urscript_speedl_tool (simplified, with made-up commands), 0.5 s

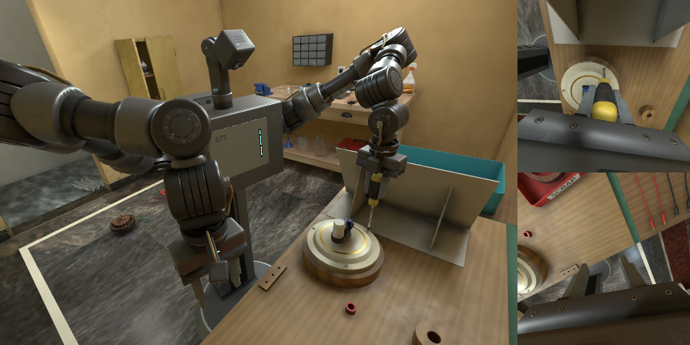R -99 387 289, 1 100 -1, -82 0 -57, 56. L 298 407 591, -1 100 0, 63 1 -78, 29. Base. Camera 634, -3 48 88, 100 7 0

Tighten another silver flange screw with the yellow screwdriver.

right: speedl(in_tool([0.000, 0.000, 0.000, 0.00, 0.00, 0.00]), a=5)
right: rq_move(126)
left: speedl(in_tool([0.002, -0.007, 0.000, 0.01, 0.01, 2.14]), a=5)
left: rq_move(255)
set_base([0.000, 0.000, 0.000])
